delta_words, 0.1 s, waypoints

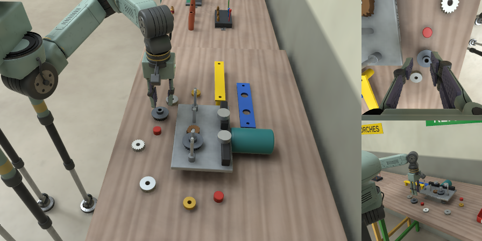R -64 578 668, 0 100 0, -100 0 7, 36. Base. Camera 670, -1 71 71, 100 1 0

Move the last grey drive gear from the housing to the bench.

R right 33 up 42 near 56 ccw 1 B500499500
